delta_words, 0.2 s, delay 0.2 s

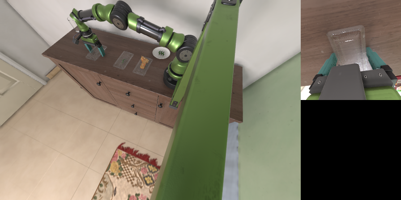R -389 508 641, 0 100 0, 93 0 -37, 94. Camera 525, 0 90 44, 100 0 0

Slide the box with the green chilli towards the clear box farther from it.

R up 24
